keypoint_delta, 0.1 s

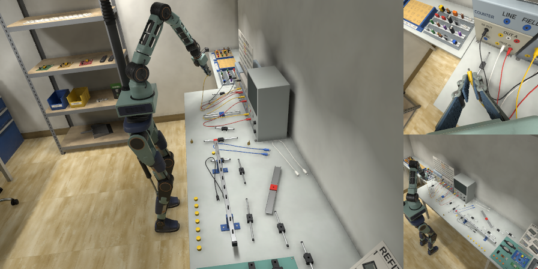R -35 799 2037, 33 87 37, 74 1 -67, 11. Base. Camera 994, -6 55 84, 99 10 0

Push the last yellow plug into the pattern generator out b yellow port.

R526515514531501473508500482
